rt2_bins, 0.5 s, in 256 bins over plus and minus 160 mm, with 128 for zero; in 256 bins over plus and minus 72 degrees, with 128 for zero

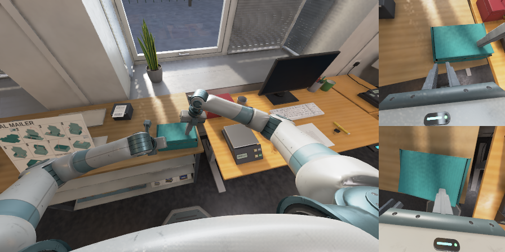R 579 -66 112, 2 23 -97, 0 -97 -23, 0. L 505 95 131, 47 -9 -88, 0 -99 10, 25. Base. Head -9 52. Camera 130 -12 756, 61 -9 -79, -15 -99 0

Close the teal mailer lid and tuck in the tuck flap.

0 127 129 114 126 128 128 255 130 154 135 127 121 128 204 128 128 128 128 128
